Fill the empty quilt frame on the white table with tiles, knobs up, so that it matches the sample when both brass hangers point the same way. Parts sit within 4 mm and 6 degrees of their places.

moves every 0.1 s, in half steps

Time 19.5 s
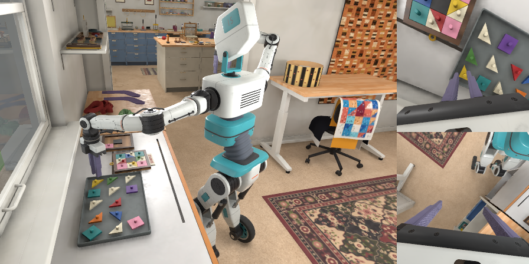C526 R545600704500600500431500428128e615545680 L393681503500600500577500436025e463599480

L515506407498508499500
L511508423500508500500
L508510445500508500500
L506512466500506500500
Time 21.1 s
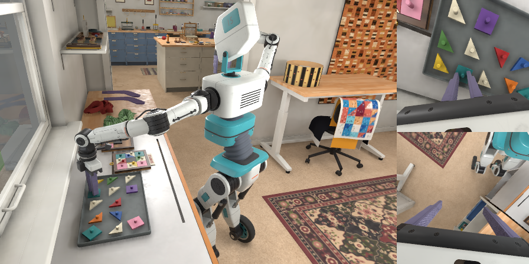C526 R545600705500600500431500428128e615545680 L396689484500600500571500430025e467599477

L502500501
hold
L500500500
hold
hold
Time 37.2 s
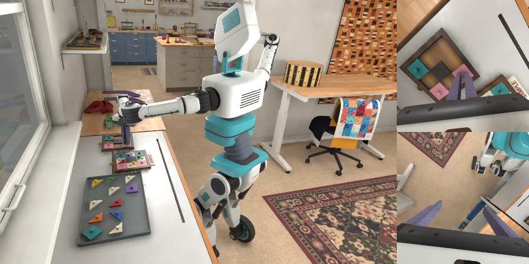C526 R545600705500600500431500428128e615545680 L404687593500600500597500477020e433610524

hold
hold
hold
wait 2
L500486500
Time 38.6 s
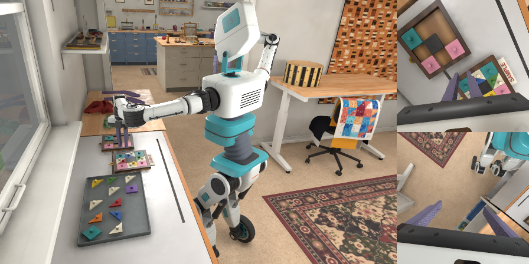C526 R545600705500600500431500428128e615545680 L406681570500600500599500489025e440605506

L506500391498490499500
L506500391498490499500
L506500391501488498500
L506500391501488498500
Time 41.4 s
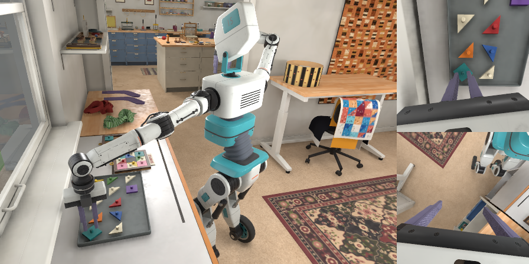C526 R545600705500600500431500428128e615545680 L413684429500600501590500543025e471601475

hold
L500512500
L500524500
L498524499
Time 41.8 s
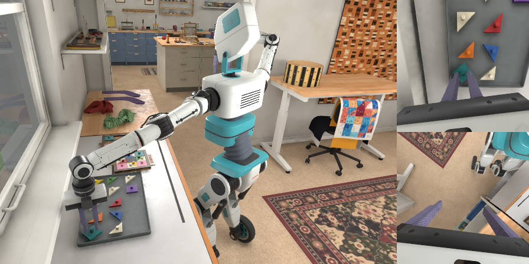C526 R545600705500600500431500428128e615545680 L414687429500600500590500543025e471602475

L500518500
hold
L500502500
hold
L499502502500500500475
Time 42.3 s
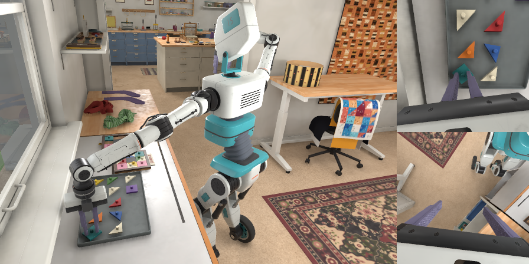C526 R545600705500600500431500428128e615545680 L413689429500600500590500543025e470603476

hold
hold
hold
hold
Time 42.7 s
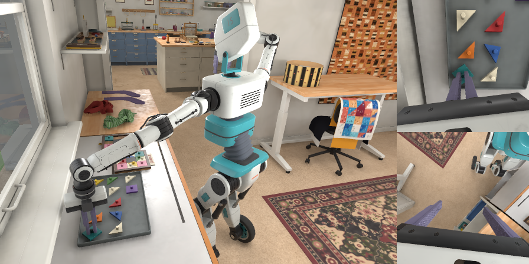C526 R545600705500600500431500428128e615545680 L413689429500600500590500543011e470603476

hold
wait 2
L500486500
L499470502
L499464508500496500500
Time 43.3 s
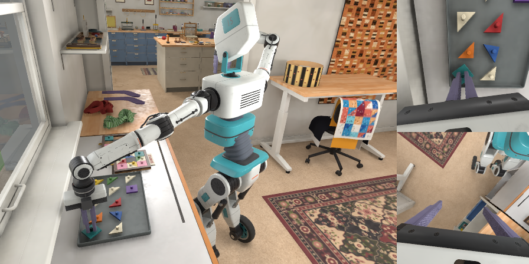C526 R544600704500600500431500428128e615545680 L413687429500600500590500543011e471601475

L499466521500494500500
L497472544501490498500
L494480568500488500500e540470483
L493488589500486500500
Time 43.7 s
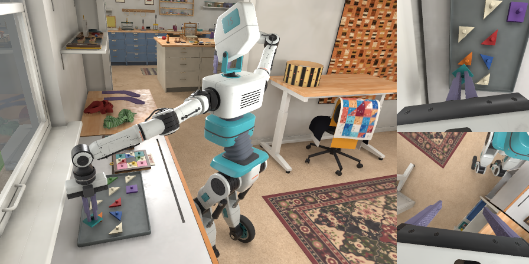C526 R544600705500600500431500428128e615545680 L413680438500600499587500549011e478594472

L491492603502486501500
L491496610503486499500
L491500612503486499500
L491502612502486501500e502492501
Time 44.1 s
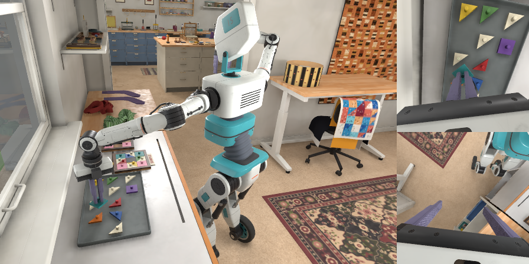C526 R545601705500600500431500428128e615545680 L411678458500600499582501557011e482589471

L491500610502486501500e495496502
L491500610502486501500e485498505
L491500610503486499500e478500509
L491500610503486499500e472502511
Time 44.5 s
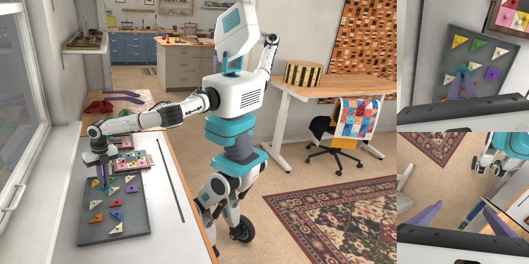C526 R545600705500600500431500428128e615545680 L409678482500600499576501565011e479588472

L492500608501486498500e467506513
L490500607500486500500e462512516
L490502607502486501500
L491500610502486501500
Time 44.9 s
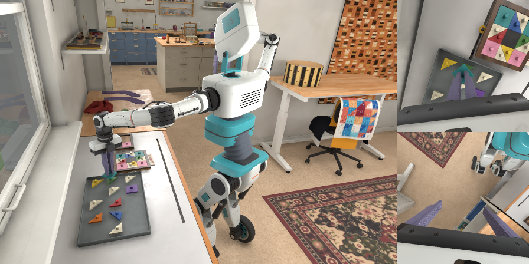C526 R545600705500600500431500428128e615545680 L407678509500600500568500574011e471590476

L491500610500486500500
L489500609500486500500
L491502610503486499500
L492500608502488501500
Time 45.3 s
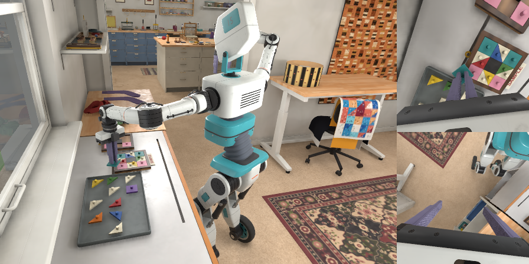C526 R545600705500600500431500428128e615545680 L405678530500600500560500580011e459595483

L492500608502488501500
L489500609500486500500
L489500609500486500500
L489500609500486500500
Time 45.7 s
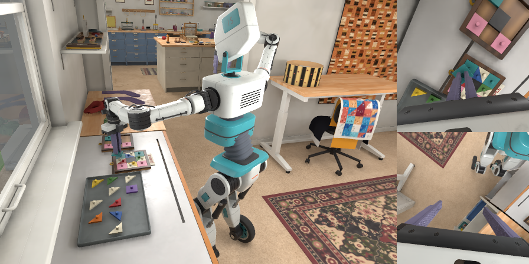C526 R544600705500600500431500428128e615545680 L403679556500600500551500586011e446603496

L490500607501486503500e450524577
L492500608501486503500
L491500610502486501500
L491500610500486500500
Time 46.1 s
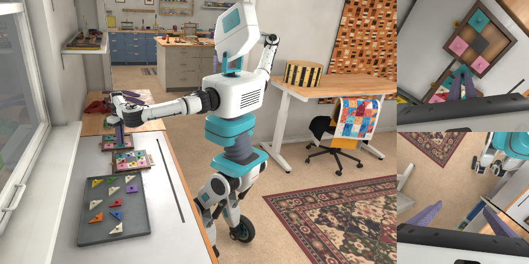C526 R545600705500600500431500428128e615545680 L401678577500600500543500590011e436608514

L489500609500486500500
L490500607502486501500
L491500605501488503500
L492502595501488503500
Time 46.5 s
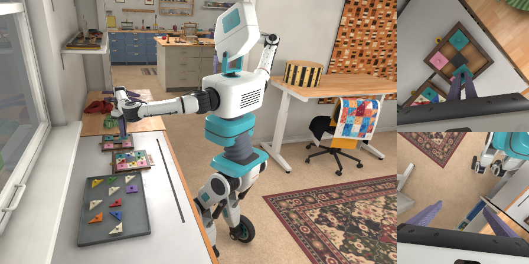C526 R545600705500600500431500428128e615545680 L399679604501600500532500595011e431612536

L493504581501486503500
L494504555501488503500
L496506533500492500500
L499506515
